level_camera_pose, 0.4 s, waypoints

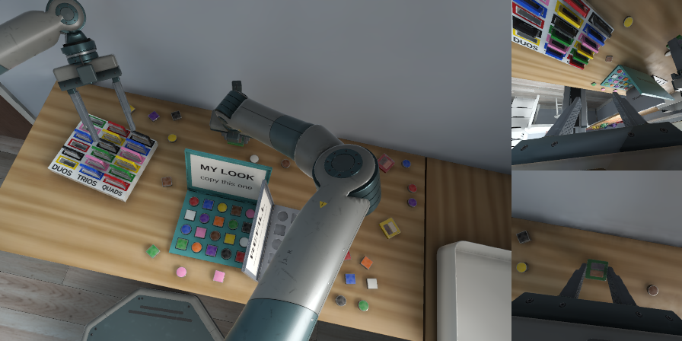R 11 929 482, 3 97 23, 99 1 -17, 49. L -287 750 396, 26 71 -66, 93 0 37, 76. Camera 978, 7 93 37, 100 -7 0
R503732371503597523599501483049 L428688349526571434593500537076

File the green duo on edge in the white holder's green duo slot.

R502714366494595529598500518038 L431691341527571434593500537076
